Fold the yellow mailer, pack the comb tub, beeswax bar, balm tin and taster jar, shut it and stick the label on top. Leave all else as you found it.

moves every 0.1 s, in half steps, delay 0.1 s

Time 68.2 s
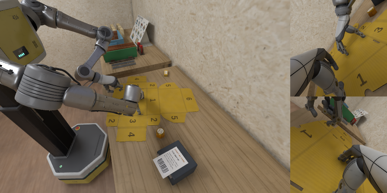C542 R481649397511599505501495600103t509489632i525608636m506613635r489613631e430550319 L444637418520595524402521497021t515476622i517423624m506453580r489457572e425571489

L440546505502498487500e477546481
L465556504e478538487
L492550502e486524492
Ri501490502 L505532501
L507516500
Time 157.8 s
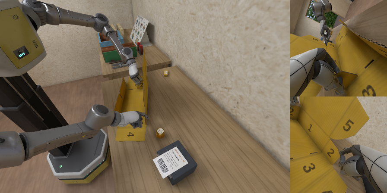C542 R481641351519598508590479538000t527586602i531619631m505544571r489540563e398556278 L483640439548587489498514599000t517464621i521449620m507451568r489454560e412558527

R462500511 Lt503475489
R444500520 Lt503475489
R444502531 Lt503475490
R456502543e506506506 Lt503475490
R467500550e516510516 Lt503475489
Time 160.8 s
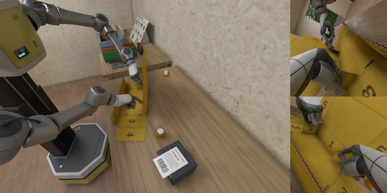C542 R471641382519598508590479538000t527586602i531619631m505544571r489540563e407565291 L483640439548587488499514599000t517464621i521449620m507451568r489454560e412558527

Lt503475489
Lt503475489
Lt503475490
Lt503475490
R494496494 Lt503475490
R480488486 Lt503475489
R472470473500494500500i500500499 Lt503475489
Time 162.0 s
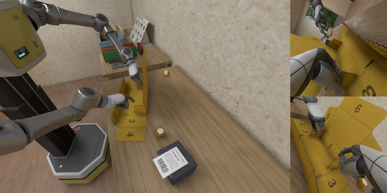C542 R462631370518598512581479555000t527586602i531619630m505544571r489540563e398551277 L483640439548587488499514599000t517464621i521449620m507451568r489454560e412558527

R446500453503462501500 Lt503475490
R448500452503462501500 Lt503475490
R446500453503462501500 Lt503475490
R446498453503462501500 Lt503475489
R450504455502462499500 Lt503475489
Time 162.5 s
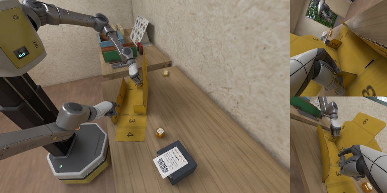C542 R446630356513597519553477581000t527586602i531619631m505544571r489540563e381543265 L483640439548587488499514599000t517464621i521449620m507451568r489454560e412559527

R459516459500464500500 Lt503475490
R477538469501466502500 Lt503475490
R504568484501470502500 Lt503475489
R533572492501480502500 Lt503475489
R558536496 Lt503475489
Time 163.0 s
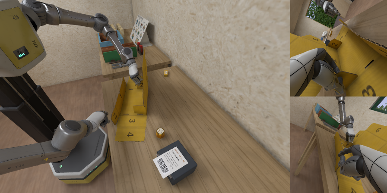C542 R440638348508597523528476593000t527586602i531619631m505544571r489540563e380547265 L483640439548587489499514599000t517464621i521449620m507451568r489454560e412559527

R567502499498498501500 Lt503475490
R565492508 Lt503475490
R561492520 Lt503475490
R555494533 Lt503475490
R546496545i500502499 Lt503475490
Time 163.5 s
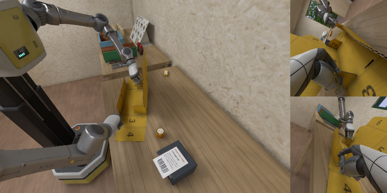C542 R456642349506597523524476594000t527586602i531617632m505544571r489540563e392551273 L483640439548587489499514599000t517464621i521449620m507451568r489454560e412558527

R535498554 Lt503475490
R519498559 Lt503475490
R503498563i499503499 Lt503475490
R487496564 Lt503475490
R470498560 Lt503475490
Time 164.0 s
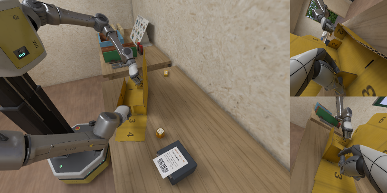C542 R464641364506597523524476594000t527586602i531617632m505544571r489540563e402553281 L483640439548587489499514599000t517464621i521449620m507451568r489454560e412558527

R461502551i500502499 Lt503475490
R455506541i501502499 Lt503475490
R457508530 Lt503475490
R469508519 Lt503475490
R482506509i501500500 Lt503475490
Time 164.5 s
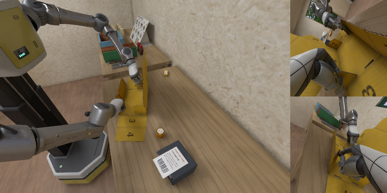C542 R454642376506597523525476594000t527586602i530620631m505544571r489540563e403554282 L483640439548587488499514599000t517464621i521449620m507451568r489454560e412558527

R492504502 Lt503475490
Lt503475490
Ri501499500 Lt503475490
R503490498 Lt503475490
R511470491i501499500 Lt503475490
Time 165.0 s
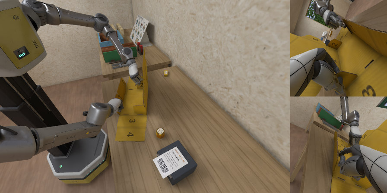C542 R451643378506597523525476594000t527586602i531620630m505544571r489540563e403555282 L483640439548587488499514599000t517464621i521449620m507451568r489454560e412558527

R519450481 Lt503475490
R524434474i501499500 Lt503475490
R507440473 Lt503475490
R469470479i499500500 Lt503475490
R439496488 Lt503475490
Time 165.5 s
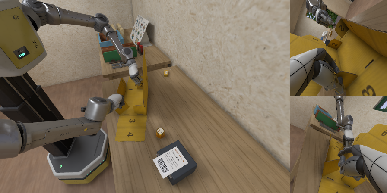C542 R455630372506597523525476594000t527586602i532618631m505544571r489540563e403544278 L483640439547587488499514599000t517464621i521449620m507451568r489454560e412558527

R429506491 Lt503475490
R439516492 Lt503475490
R462538495 Lt503475490
R493548497 Lt503475490
R528540497 Lt503475490
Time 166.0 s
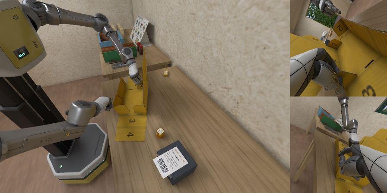C542 R440634370506597523525476594000t527586602i531618631m505544571r489540563e394546272 L483640439548587489499514599000t517464621i521449620m507451568r489454560e412559527

R546522498 Lt503475490
R539508500i500499501 Lt503475490
R526500501 Lt503475490
R512500500 Lt503475490
R496496481i499500500 Lt503475490
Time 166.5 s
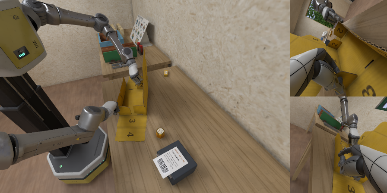C542 R448639369506597523524476594000t527586602i531618631m505544571r489540563e397551276 L483640439547587488499514599000t517464621i521449620m507451568r489454560e412558527

R482488443 Lt503475490
R479482415i500501500 Lt503475490
R493482399e441482461 Lt503475490
R513486397e452486470 Lt503475490
R530492398e477488486 Lt503475490
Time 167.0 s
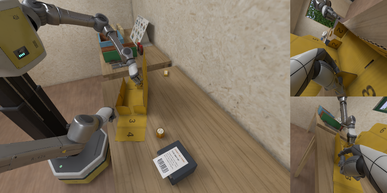C542 R446636353506597523525476594000t527586602i531619631m505544571r489540563e387546268 L483640439548587489499514599000t517464621i521449620m507451568r489454560e412559527

R546496405500502500500e492494495 Lt503475489
R558498409502504499500e507502503 Lt503475489
R562504414 Lt503475490
R563508415500504500500 Lt503475490
R555524428 Lt503475490
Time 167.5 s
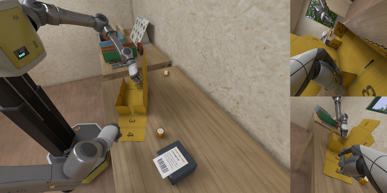C542 R458635326507597525526474593000t527586602i531619631m505544571r489540563e384546267 L483640439548587489499514599000t517464621i521449620m507451568r489454560e412559527

R537554452 Lt503475490
R519562477 Lt503475490
R508536493 Lt503475490
Lt503475490
Lt503475490
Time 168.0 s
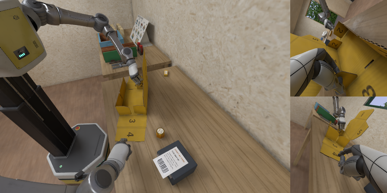C542 R467645314507597525527474593000t527586602i531619631m505544571r489540563e390556273 L483640438547587489498514599000t517464621i521449620m507451568r489454560e412558527

Lt503475490
Lt503475490
Lt503475490
R500500504 Lt503475490
Lt503475490
R499498503 Lt503475490
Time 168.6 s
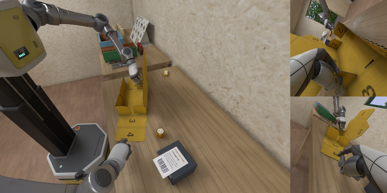C542 R467646315507597524527475593000t527586602i531619631m505544571r489540563e390555272 L483640439548587489499514599000t517464621i521449620m507451568r489454560e412558527

Lt503475490
Lt503475490
R499502503 Lt503475490
R501510502 L498518501494502501500t503475490
R500518500 L499518505488502503500t503475490
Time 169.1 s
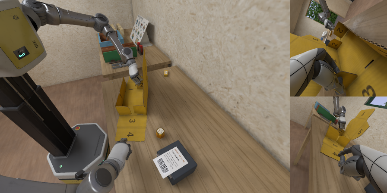C542 R467646315507597524527475593000t527586602i531619631m505544571r489540563e390555272 L483640438547587488499514599000t517464621i521449620m507451568r489454560e412558527

R500522500 L498518508485502502500t503475490
R500524500 L499518510487500501500t503475490
R501524502 L499518510485500502500t503475490
R501522502500500500500 L499518510485500502500t502475490
R502516511 L499518510t502476489
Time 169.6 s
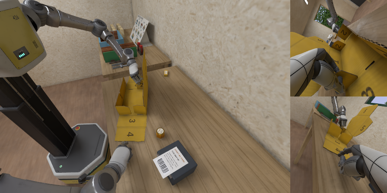C542 R468653314507597525527474593000t527586602i531619631m505544571r489540563e391560275 L483640439547585477499526596000t518463621i521448621m507451568r489454560e405568529

R501508521 L500518507496500500500t502476490
R500500523 Lt502476490
R500496523 L499518505t502476490i504519487
R501490518 Lt502476490
R501484513 Lt502476490
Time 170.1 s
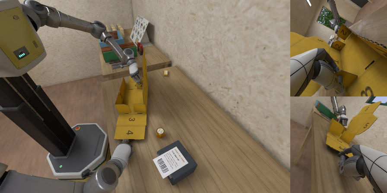C542 R468654319507597525527474593000t527586602i531618632m505544571r489540563e392562276 L483640440547585475499529596000t518462621i521448621m507451568r489454560e403570530

R499474514 Lt502476490
R500468516i501502499 Lt502476490
R503464524500494500500 L499518503503500501500t502476490
R508460533500488500500i501504498 L498518501507500500500t502476490
R511456542500486500500 L499518498510502501500t502476490
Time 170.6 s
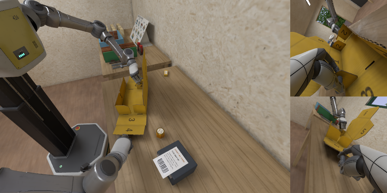C542 R468646323507597525525474593000t527586602i531614633m505544571r489540563e392557274 L483640439547585477499527596000t518462621i521448621m507451568r489454560e404570529

R512450551500486500500i500506497 L499518498508502502500t502476490
R511448561498486501500i500508497 L499518498507500500500t502476490
R511450566498486501500 L498518497509500499500t502476490
R512454570498486501500 L497518495510502501500t502476490
R511456573500486500500i500503499 L497518495510502501500t502476490
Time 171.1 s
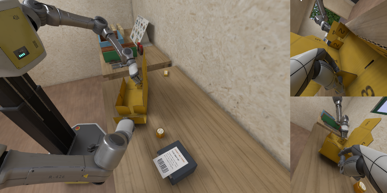C542 R471633337503597526512474596000t527586602i531620631m505544571r489540563e398550277 L483640439548587485499518598000t518462621i521448621m507451568r489454560e409563528

R509464569500492500500 Lt502476490
R504474565 Lt502476490
R502484555 Lt502476490
R501490541i501501500 Lt502476490
R500496523i501500500 Lt502476490
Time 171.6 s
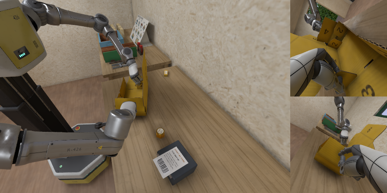C542 R473626354502597526507474596000t527586602i531622630m505544571r489540563e405546281 L483640439548587488499514599000t518462621i521448620m507451568r489454560e411559527

R500500504i500499500 Lt502476490
R498500469 Lt502476490
R496498435i500498500 Lt502476490
R497498418 Lt502476490
R498500415i500499500e487492487 Lt502476490
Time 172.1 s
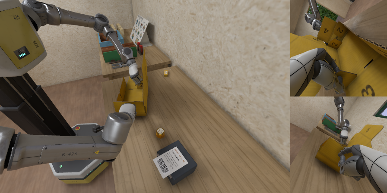C542 R472625344502597526508474596000t527586602i531618630m505544571r489540563e402545278 L483640439548587488499514599000t518462621i521448620m507451568r489454560e411559527

R500504411i500499501e487496489 Lt502476490
R500506411i500500501 Lt502476490
R499508412 Lt502476490
R500508418 Lt502476490
R501508448 Lt502476490
